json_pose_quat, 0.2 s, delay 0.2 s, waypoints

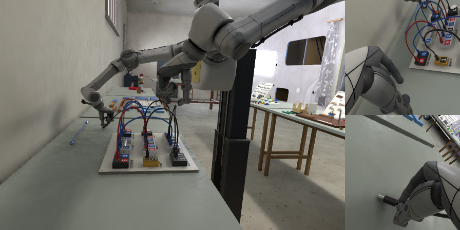R 606 -271 28, -5 -1 -100, -62 -78 4, 0, tips 18 43 123, 19 57 125, 7 47 74, -11 43 65. L 312 540 304, 0 0 -100, -71 70 0, 12, tips 16 -30 122, 18 -71 124, 7 -47 80, -11 -43 71. Base. Camera 418 1174 400, -16 -97 -20, -99 15 5
{"right": {"position": [0.606, -0.271, 0.028], "rotation": [0.012, 0.943, -0.331, -0.024], "gripper": 0.000, "thumb": [0.018, 0.043, 0.123], "index": [0.019, 0.057, 0.125], "middle": [0.007, 0.047, 0.074], "ring": [-0.011, 0.043, 0.065]}, "left": {"position": [0.312, 0.540, 0.304], "rotation": [0.000, 0.385, -0.923, 0.001], "gripper": 0.012, "thumb": [0.016, -0.030, 0.122], "index": [0.018, -0.071, 0.124], "middle": [0.007, -0.047, 0.080], "ring": [-0.011, -0.043, 0.071]}, "base": [0.000, 0.000, 0.000]}

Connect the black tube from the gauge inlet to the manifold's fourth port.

{"right": {"position": [0.600, -0.270, 0.042], "rotation": [0.010, 0.945, -0.326, -0.023], "thumb": [0.022, 0.070, 0.108], "index": [0.025, 0.032, 0.107], "middle": [0.007, 0.047, 0.069], "ring": [-0.011, 0.045, 0.062]}, "left": {"position": [0.312, 0.539, 0.304], "rotation": [0.001, 0.382, -0.924, 0.000], "gripper": 0.013, "thumb": [0.017, -0.030, 0.122], "index": [0.017, -0.071, 0.123]}}
